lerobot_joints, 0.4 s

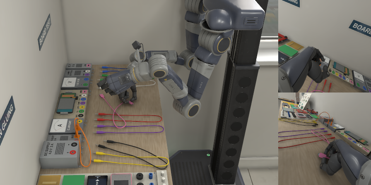R joints -46 11 25 90 36 -63 -21, 419 97 2, -15 44 -89, 74 64 19, 4, tips 18 32 106, 18 60 109, 6 43 69, -10 40 62, -21 39 56. L joints 29 25 5 117 35 -89 40, 513 296 242, 50 -64 -59, -79 -62 0, 7, tips 17 -31 107, 18 -62 108, 7 -44 74, -10 -40 66, -22 -39 60. Torso joints 614. Base. Camera 422 1518 999, -3 -83 -55, -100 3 1
{"right_j1.pos": -46.1, "right_j2.pos": 10.7, "right_j3.pos": 25.3, "right_j4.pos": 90.3, "right_j5.pos": 35.6, "right_j6.pos": -63.1, "right_j7.pos": -20.7, "right_grip.pos": 4, "right_thumb_x.pos": 17.9, "right_thumb_y.pos": 32.3, "right_thumb_z.pos": 106.2, "right_index_x.pos": 18.4, "right_index_y.pos": 59.7, "right_index_z.pos": 108.5, "right_middle_x.pos": 6.2, "right_middle_y.pos": 43.3, "right_middle_z.pos": 69.4, "right_ring_x.pos": -9.5, "right_ring_y.pos": 40.1, "right_ring_z.pos": 61.5, "right_little_x.pos": -21.2, "right_little_y.pos": 39.5, "right_little_z.pos": 56.3, "left_j1.pos": 28.7, "left_j2.pos": 25.0, "left_j3.pos": 5.4, "left_j4.pos": 116.8, "left_j5.pos": 35.3, "left_j6.pos": -88.8, "left_j7.pos": 40.1, "left_grip.pos": 7, "left_thumb_x.pos": 17.3, "left_thumb_y.pos": -31.3, "left_thumb_z.pos": 106.7, "left_index_x.pos": 17.8, "left_index_y.pos": -62.5, "left_index_z.pos": 107.8, "left_middle_x.pos": 6.6, "left_middle_y.pos": -43.5, "left_middle_z.pos": 73.8, "left_ring_x.pos": -9.7, "left_ring_y.pos": -40.3, "left_ring_z.pos": 65.9, "left_little_x.pos": -21.6, "left_little_y.pos": -39.0, "left_little_z.pos": 59.6, "t1.pos": 614.4, "forward.pos": 0.0, "left.pos": 0.0, "turn_left.pos": 0.0}

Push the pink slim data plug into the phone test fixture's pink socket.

{"right_j1.pos": -44.7, "right_j2.pos": 18.1, "right_j3.pos": 24.1, "right_j4.pos": 85.9, "right_j5.pos": 26.0, "right_j6.pos": -74.4, "right_j7.pos": -13.3, "right_grip.pos": 0, "right_thumb_x.pos": 17.7, "right_thumb_y.pos": 34.7, "right_thumb_z.pos": 104.7, "right_index_x.pos": 19.2, "right_index_y.pos": 55.3, "right_index_z.pos": 106.6, "right_middle_x.pos": 6.2, "right_middle_y.pos": 43.3, "right_middle_z.pos": 66.4, "right_ring_x.pos": -9.5, "right_ring_y.pos": 41.1, "right_ring_z.pos": 59.5, "right_little_x.pos": -20.4, "right_little_y.pos": 40.5, "right_little_z.pos": 54.8, "left_j1.pos": 28.7, "left_j2.pos": 25.1, "left_j3.pos": 5.4, "left_j4.pos": 116.7, "left_j5.pos": 35.2, "left_j6.pos": -88.8, "left_j7.pos": 40.1, "left_grip.pos": 7, "left_thumb_x.pos": 17.3, "left_thumb_y.pos": -31.2, "left_thumb_z.pos": 106.7, "left_index_x.pos": 17.8, "left_index_y.pos": -61.9, "left_index_z.pos": 107.8, "left_middle_x.pos": 6.5, "left_middle_y.pos": -43.6, "left_middle_z.pos": 73.1, "left_ring_x.pos": -9.7, "left_ring_y.pos": -40.2, "left_ring_z.pos": 65.7, "left_little_x.pos": -21.2, "left_little_y.pos": -39.1, "left_little_z.pos": 59.0, "t1.pos": 614.3, "forward.pos": 0.0, "left.pos": 0.0, "turn_left.pos": 0.0}
